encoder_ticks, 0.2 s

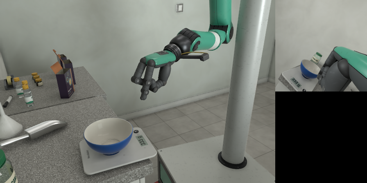R joints -38 -26 127 -24 -33 26, 458 249 127, 50 23 -84, 77 33 55, 0, tips 30 55 100, 26 60 154, 8 54 93. Camera 634 854 413, -23 -89 -40, -96 27 -5
1619,1748,3490,1771,1673,2342,0,30,55,100,26,60,154,8,54,93

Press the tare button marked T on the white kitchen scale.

1617,1741,3500,1768,1670,2344,0,29,55,100,26,60,155,9,54,93
